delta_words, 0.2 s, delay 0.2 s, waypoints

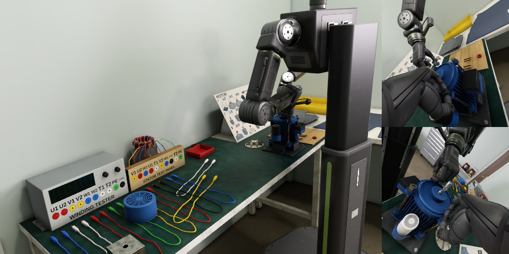R 437 460 1588, -6 100 -7, -62 -9 -78, 4, tips 15 27 90, 15 51 92, 5 36 62, -8 34 55, -18 33 50. L 439 459 1454, 0 99 10, -9 10 -99, 5, tips 14 -25 90, 15 -50 92, 5 -37 62, -8 -33 55, -18 -33 50. Base. Camera 627, -2 29 96, 100 8 0

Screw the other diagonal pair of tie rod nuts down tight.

R left 1 up 1 away 1 cw 37 tipleft 1 close 4t501511495i502488493m500500495r500500497l501501497 L right 2 away 2 cw 57 close 5t501487494i502511493m500500495r500500497l500500498 B500500500
